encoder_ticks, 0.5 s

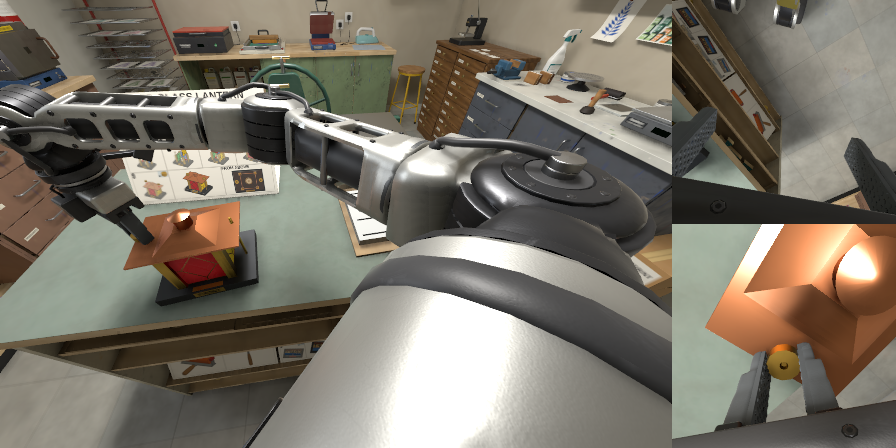R joints 86 12 -79 62 -99 97 129, 547 -60 144, 0 0 -100, -98 -18 0, 24. L joints 136 49 -94 135 -47 91 -95, 238 149 300, 0 0 -100, 0 100 0, 110. Torso joints 467. Base. Head -53 47. Camera 89 -64 461, 41 -55 -73, -80 -60 0
3022,2184,1147,2756,927,3147,3515,24,3594,2607,976,3583,1510,3081,968,110,467,0,0,2048,1446,2579

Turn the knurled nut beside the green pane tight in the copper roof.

3017,2184,1157,2756,918,3154,3829,35,3594,2608,975,3583,1509,3081,968,110,467,0,0,2048,1447,2579
